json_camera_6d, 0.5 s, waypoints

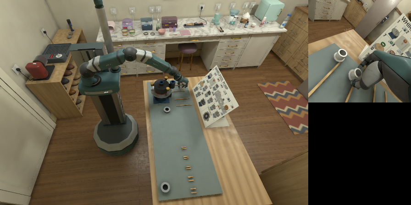R 257 -140 1380, 0 63 78, 99 -8 7, 24, tips 15 20 124, 15 74 125, 6 44 74. Base. Camera 1921, 0 -63 -78
{"arm": {"position": [0.257, -0.140, 1.380], "rotation": [-0.107, -0.774, 0.624, 0.994, -0.082, 0.068], "gripper": 0.024, "thumb": [0.015, 0.020, 0.124], "index": [0.015, 0.074, 0.125], "middle": [0.006, 0.044, 0.074]}, "base": [0.000, 0.000, 0.000]}

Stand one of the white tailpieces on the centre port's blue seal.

{"arm": {"position": [0.257, -0.139, 1.381], "rotation": [-0.108, -0.775, 0.622, 0.994, -0.084, 0.068], "gripper": 0.016, "thumb": [0.015, 0.025, 0.124], "index": [0.015, 0.069, 0.125], "middle": [0.006, 0.044, 0.074]}, "base": [0.000, 0.000, 0.000]}
